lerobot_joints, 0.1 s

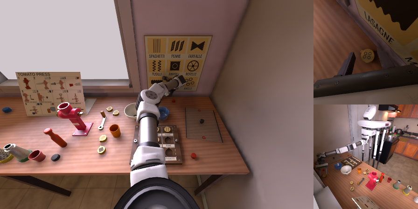R joints -11 92 110 51 115 86 -107, 963 -23 46, 29 58 -76, 89 -46 -1, 56. Torso joints 671. Base. Head 0 43. Camera 253 0 608, 73 0 -68, 0 -100 0
{"j1.pos": -11.1, "j2.pos": 92.4, "j3.pos": 110.0, "j4.pos": 51.3, "j5.pos": 115.0, "j6.pos": 86.5, "j7.pos": -106.8, "grip.pos": 51, "t1.pos": 671.1, "forward.pos": 0.0, "left.pos": 0.0, "turn_left.pos": 0.0, "pan.pos": 0.1, "tilt.pos": 43.0}

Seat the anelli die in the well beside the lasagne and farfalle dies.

{"j1.pos": -10.6, "j2.pos": 91.5, "j3.pos": 110.4, "j4.pos": 50.1, "j5.pos": 115.4, "j6.pos": 85.7, "j7.pos": -106.6, "grip.pos": 51, "t1.pos": 671.1, "forward.pos": 0.0, "left.pos": 0.1, "turn_left.pos": 0.0, "pan.pos": -0.1, "tilt.pos": 42.9}
